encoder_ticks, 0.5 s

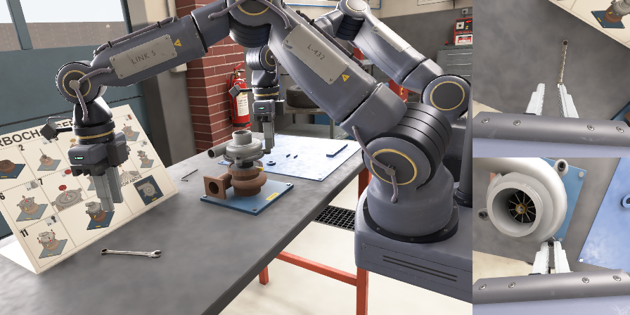R joints -10 50 44 88 133 -76 49, 428 50 136, -1 0 -100, 34 -94 -1, 8. L joints -5 45 -63 65 26 75 -21, 509 480 138, 0 -1 -100, 43 -90 1, 22. Torso joints 517. Base. Camera -55 775 394, 61 -73 -32, -78 -61 -10
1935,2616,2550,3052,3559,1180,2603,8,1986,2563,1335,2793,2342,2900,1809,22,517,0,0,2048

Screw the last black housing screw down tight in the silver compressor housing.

1928,2613,2543,3051,3562,1179,2645,12,1986,2563,1335,2793,2342,2901,1809,22,517,0,0,2048
